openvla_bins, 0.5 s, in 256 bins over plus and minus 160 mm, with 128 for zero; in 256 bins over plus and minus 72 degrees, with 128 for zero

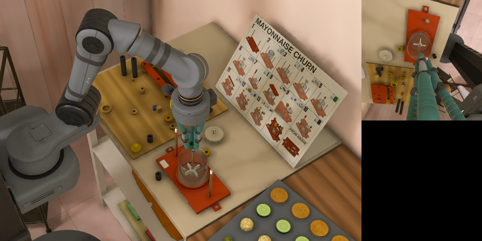R 31 61 1582, 3 61 79, -5 79 -61, 16. Base. Camera 2265, 0 -64 -77

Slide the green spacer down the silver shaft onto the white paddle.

131 128 130 128 128 128 22 128 128 128
